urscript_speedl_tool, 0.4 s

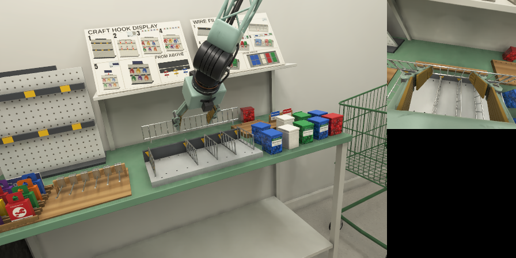R -33 269 900, -24 70 67, 94 1 33, 122. Base. Camera 425, -4 32 95, 99 12 0

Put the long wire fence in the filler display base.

speedl(in_tool([-0.183, 0.001, -0.178, 0.00, 0.00, 0.02]), a=5)
rq_move(95)
set_base([0.000, 0.000, 0.000])
